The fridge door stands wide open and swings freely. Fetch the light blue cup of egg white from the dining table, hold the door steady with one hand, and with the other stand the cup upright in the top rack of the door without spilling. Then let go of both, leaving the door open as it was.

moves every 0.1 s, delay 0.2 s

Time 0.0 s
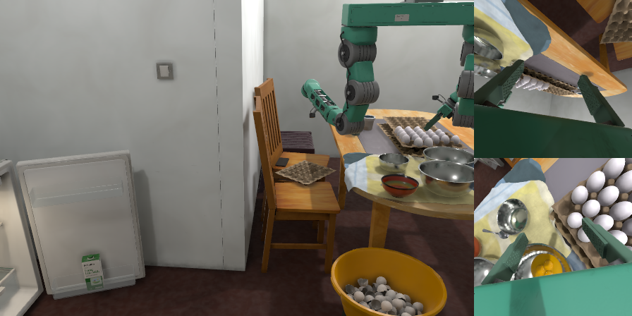C522 R746662750445581520549511587104e738618653 L631661775557580519469499595104e624631675

hold
B500501496
B499503487
B498507475
B497510462
B496513451
B496515442
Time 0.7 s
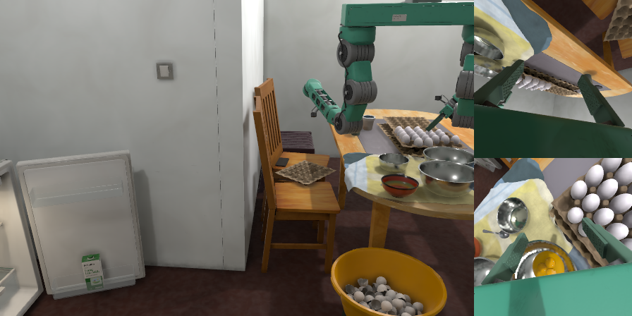C522 R748662746447581523553511584104e736618650 L635661777558580516474499596104e623631677

B495517435
B495519429
B495520425
B495520425
B495519427
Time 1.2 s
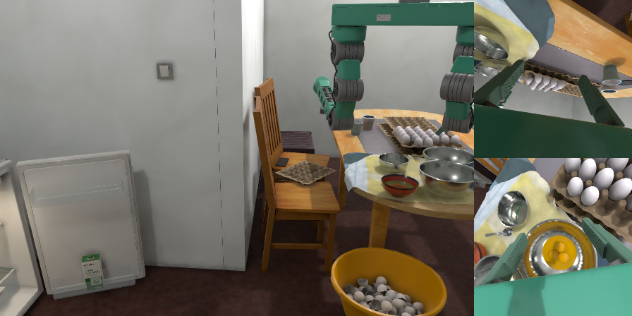C522 R756662727454581535572511568104e722618638 L653661785560580502498499600104e618631689

B495518431
B496517435
B496515443
B497512453
B497509464
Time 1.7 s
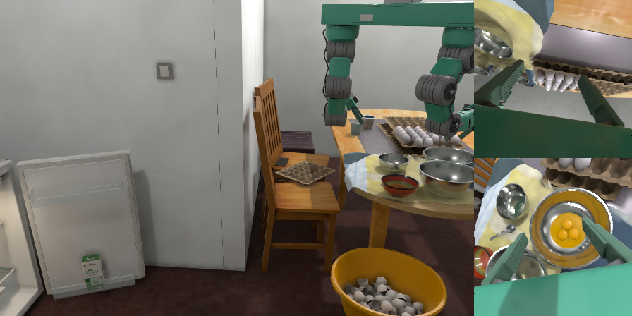C522 R759662704466581547589511545104e699618627 L676661788558580485526499597104e616631708

B497505476
B498502489
hold
hold
hold
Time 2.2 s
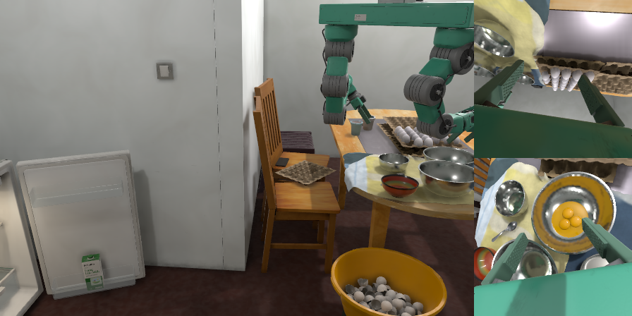C522 R758662697470581550592511538104e693618625 L683661787556580480534499594104e617631712

hold
R497500506500499499500 L500501504503502500500
R494499513501497498500 L501503510507504500500
R489498523501495496500 L501505517512507500500
R486498529501494495500 L502506521515509501500
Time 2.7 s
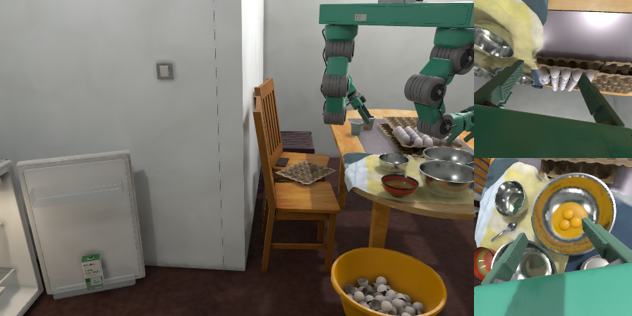C522 R757662699470582549591510540104e693618624 L683661789556581482536495593104e617631713

R484498533502493495500 L502507523516510502500
R484498533502493495500 L502507524517511502500
R487498527502494496500 L502507524517511502500
R491499518501496497500 L501507524517511503500
R495499509 L501507524516511503500
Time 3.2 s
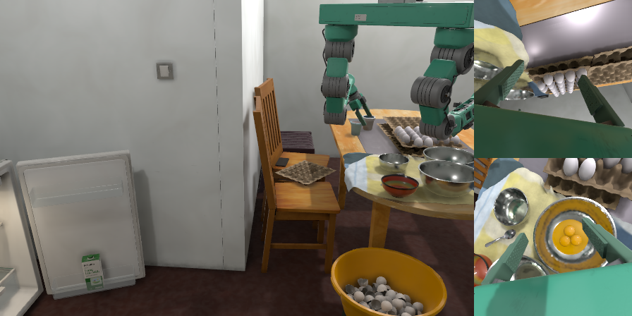C522 R750661713471583548587502549104e695619624 L684664799552585494551475583104e618632716

L501507524516511504500
L502506524516511504500
L502507523516511505500
L502507523516512505500
L501506524515512506500
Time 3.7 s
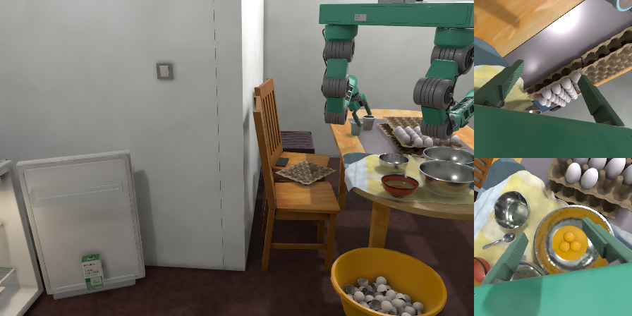C522 R748660716471583548586500551104e696619624 L685668811547588509567458561104e620632720

L501506525515511507500
L501506525515511507500
L501507523515512507500
L501505523515512508500
L501506524514511509500
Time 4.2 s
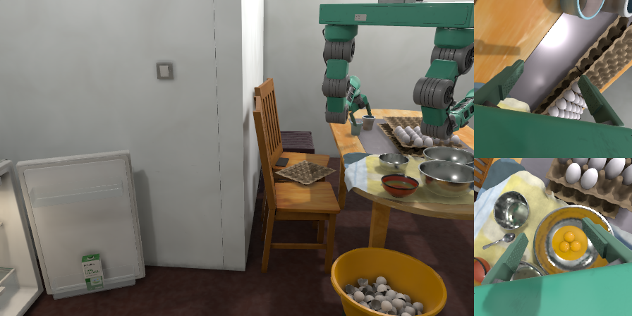C522 R749660716471583548586500551104e696619624 L685671823540589523582454534104e622633723

L502505524514511509500
L501506524514511509500
L501506523513511510500
L501505524513511510500
L501505524513511511500
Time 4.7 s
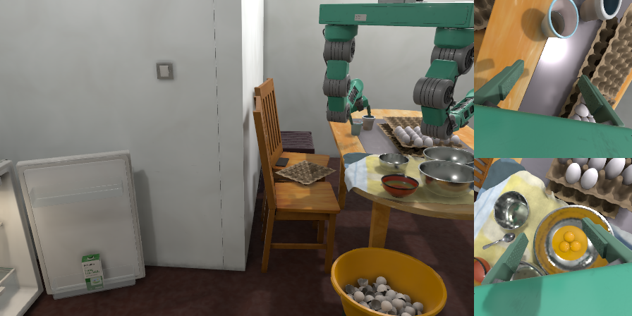C522 R749660716471583548586500551104e696619624 L685674835532587537593464506104e624632727

L501506524513511511500
L501505523512511512500
L501505523511511512500
L501504522511510512500
L501504518509508510500
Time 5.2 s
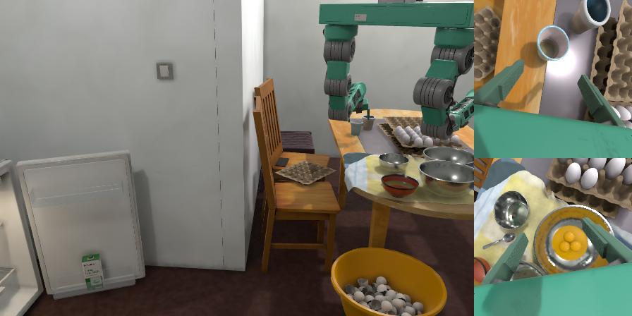C522 R748660716471583548586500551104e696619624 L686677847523584550597484482104e627631732

L500503513507506507500
L500501507504503504500
hold
hold
hold
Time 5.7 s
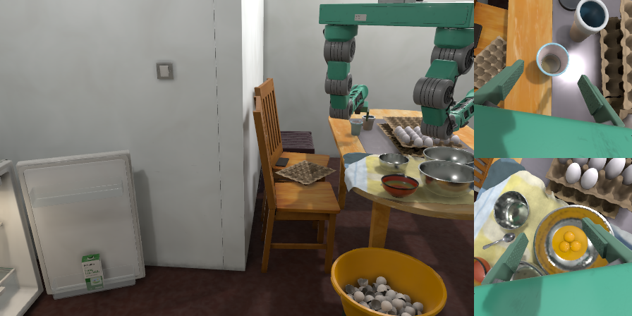C522 R748660716471583548586500551104e696619624 L686678854518580557595500470104e629630735

hold
L501509506
L503519512
L506531520
L508536525
L508535524
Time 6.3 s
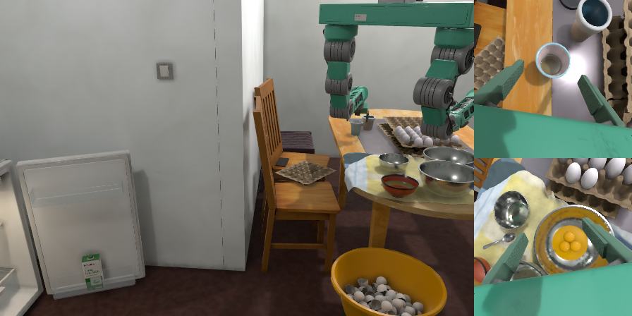C522 R748660716471583548586500551104e696619624 L686682856518580557595500470104e630630737

L506528520500500499467
L505521515
L503516511500500500500
L502508506
L501503502
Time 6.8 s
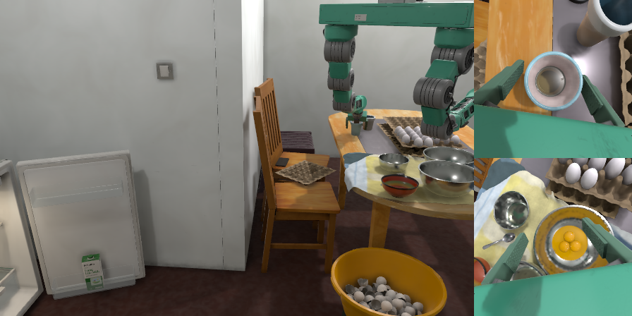C522 R748660716471583548586500551104e696619624 L690698868518580557596500470104e637622751

hold
hold
hold
hold
L500492498
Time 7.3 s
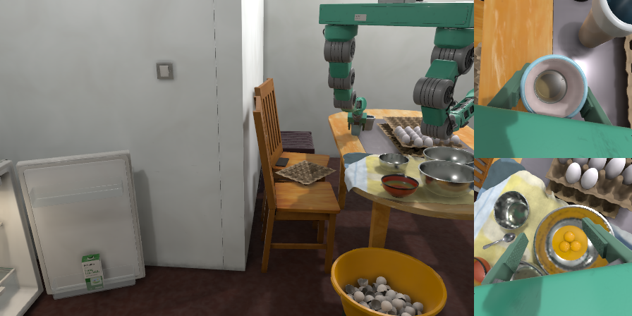C522 R748660716471583548586500551104e696619624 L690700869518580557596500470075e637622752

L500483494
L499470490
L498462484
L496459474
L495464463
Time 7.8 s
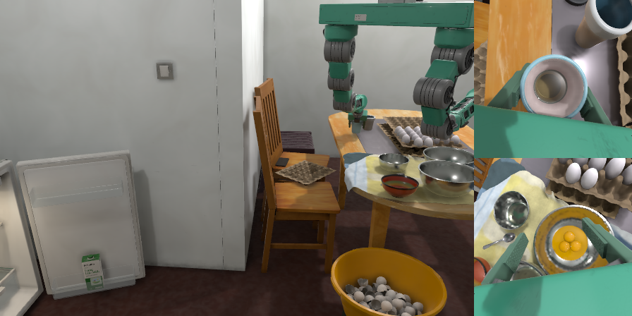C522 R749660716471583548586500551104e696619624 L690691865518580557596500470074e635626746

L493474452499501500500
L492484447
L492490444500502500500
L492493443
L492495442500502500500
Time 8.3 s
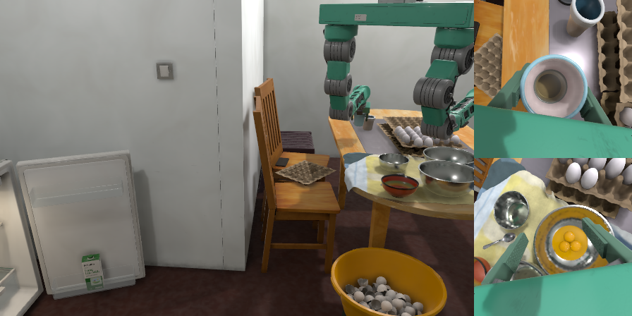C522 R749660716471583548586500551104e696619624 L688678847518580556595500469074e628632730

L492496442
L492496442
L492495442500501500500
L492495442500502500500
L492495443499502500500
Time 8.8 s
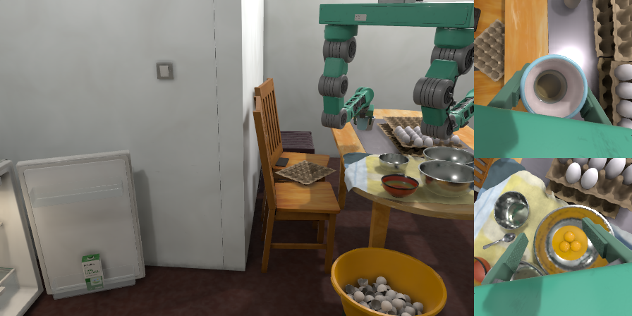C522 R749660716471583548586500551104e696619624 L684675818520580556594500467074e614634708

L492496443499502500500e461491474
L492495443e458489479
L492496441500502500500e455486485
R500500500 L492495442
L491496443500502500500
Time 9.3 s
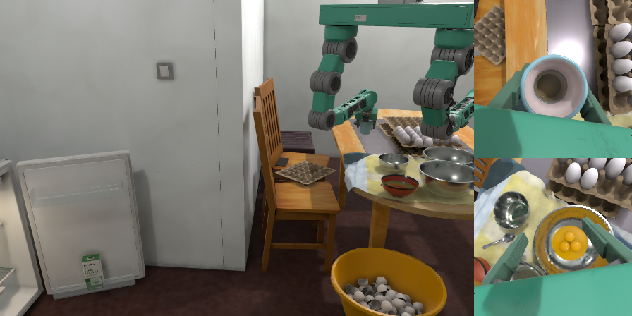C522 R749661716471583548586500551104e696619624 L681672789521580556594500465074e595630693

L492495444
L492496446499502500500
L494496452
L495497464
L497498475500501500500
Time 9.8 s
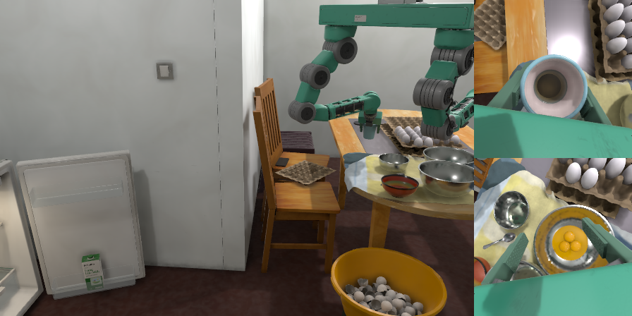C522 R748661716471583548586500551104e696620624 L677669758523580555592499462074e570619699

L498500486
hold
hold
hold
B499501501
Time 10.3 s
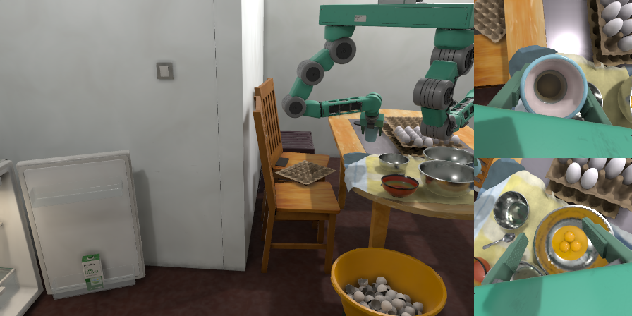C522 R749661716471583548586500551104e696620624 L676669749524580555592500461074e566618706

B496504503
B491509506
B486515509
B481520512
B476524515
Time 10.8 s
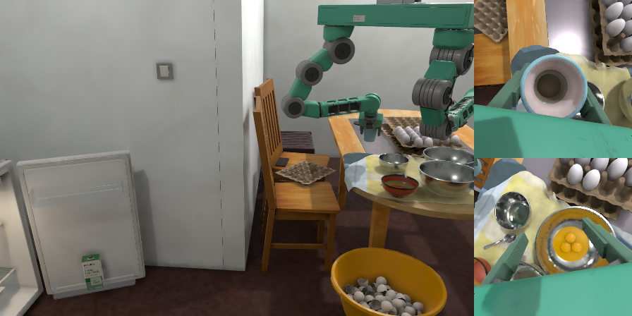C522 R745660717471583547585500552104e692620625 L671669750523580555592499462074e561618704

B472529518
B468533520
B464536523
B461539525
B458542527
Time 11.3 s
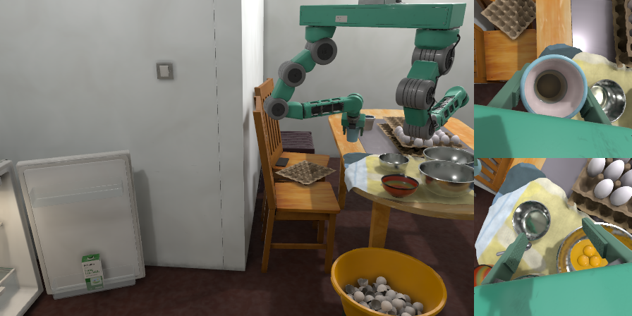C522 R723660722468583546582500557104e677620627 L648669750520580556594499467074e542618698

B456545528
B454546529
B451548531
B450549532
B450550532
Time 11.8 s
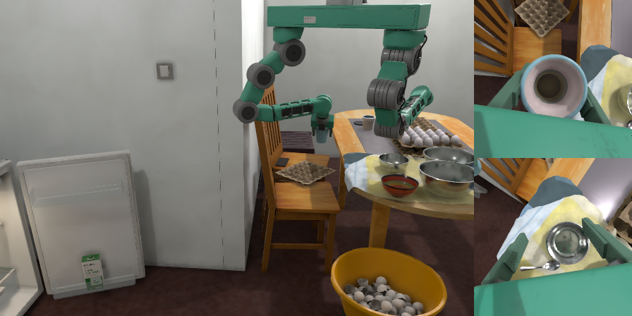C522 R684660727463583542576500565104e648620627 L606669747514580558597499477074e506618685

B450550531
B450550531
B451549531
B453547531
B454546529
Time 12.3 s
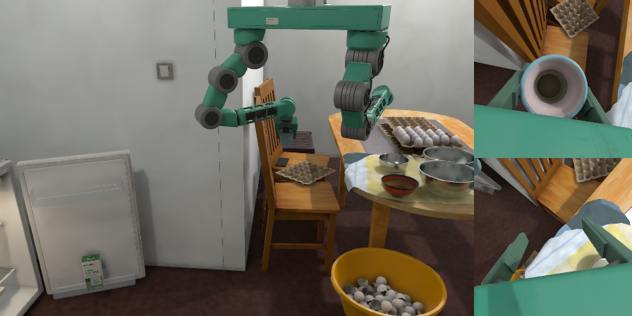C522 R637660728459583537567500574104e614620624 L558669738507580559599499489074e466618664

B456544528
B459542526
B462539525
B465535522
B469531520
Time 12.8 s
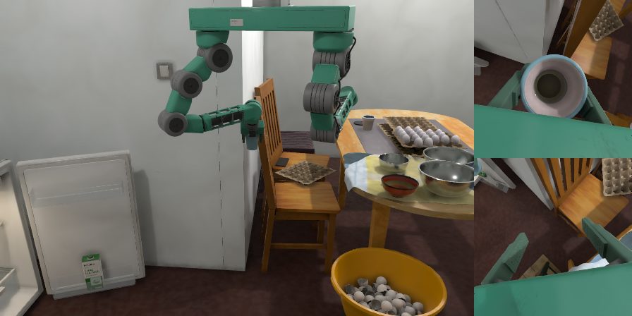C522 R595661723455583532558500581104e584620618 L515669725500580559600500500074e432618641

B473527517
B477523515
B482519512
B487514508
B491509505
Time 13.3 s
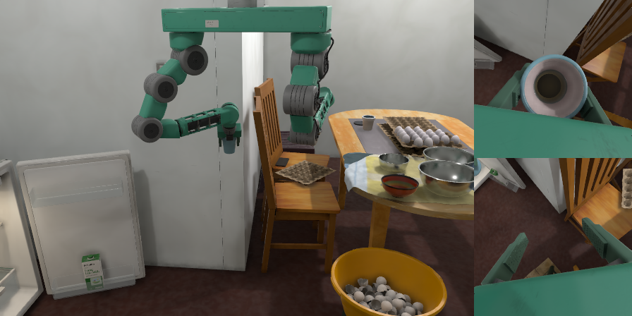C522 R566661717452583529552500585104e562620611 L486669712495580559600500508074e409618622

B496504503
B499503502
B498508503
B496515507
B494522510
